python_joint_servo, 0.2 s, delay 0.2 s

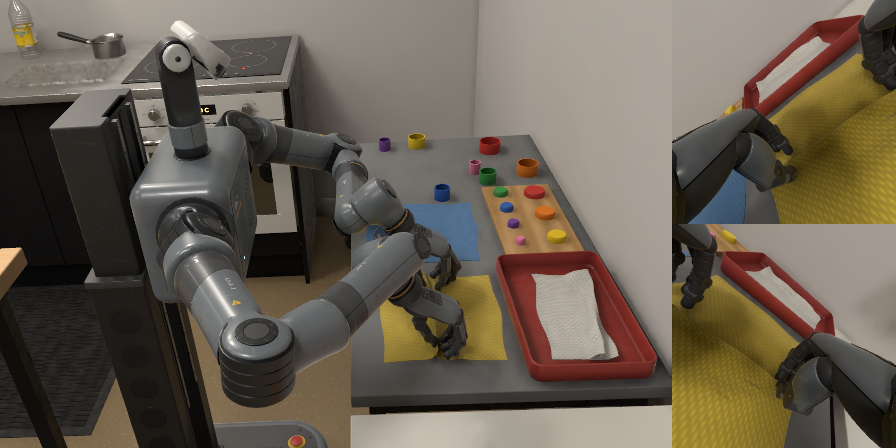R joints 52 81 -54 127 -127 68 -113, 481 -171 14, 0 0 -100, 100 -3 0, 0, tips 18 41 118, 24 54 121, 6 56 121, -14 60 121. L joints 52 43 -67 128 27 -94 86, 490 12 17, 1 0 -100, -100 1 -1, 24, tips 17 -29 124, 25 -60 125, 6 -79 125, -13 -54 121. Torso joints 543. Base. Camera 354 -1098 829, -4 86 -51, 100 1 -7
right.servo_j([0.904, 1.413, -0.947, 2.223, -2.220, 1.190, -1.967])
right.gripper.move(0.000)
right.move_thumb(0.018, 0.041, 0.118)
right.move_index(0.024, 0.054, 0.121)
right.move_middle(0.006, 0.056, 0.121)
right.move_ring(-0.014, 0.060, 0.121)
left.servo_j([0.907, 0.758, -1.173, 2.240, 0.463, -1.641, 1.502])
left.gripper.move(0.024)
left.move_thumb(0.017, -0.029, 0.124)
left.move_index(0.025, -0.060, 0.125)
left.move_middle(0.006, -0.079, 0.125)
left.move_ring(-0.013, -0.054, 0.121)
torso.move(0.543)
base.move(0.000, 0.000, 0.000)

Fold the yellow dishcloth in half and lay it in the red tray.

right.servo_j([0.902, 1.410, -0.950, 2.219, -2.226, 1.189, -1.967])
right.move_thumb(0.021, 0.063, 0.108)
right.move_index(0.022, 0.034, 0.114)
right.move_middle(0.006, 0.046, 0.119)
right.move_ring(-0.013, 0.050, 0.121)
left.servo_j([0.905, 0.758, -1.175, 2.239, 0.467, -1.640, 1.500])
left.gripper.move(0.006)
left.move_thumb(0.017, -0.036, 0.124)
left.move_index(0.025, -0.059, 0.125)
left.move_ring(-0.012, -0.047, 0.121)
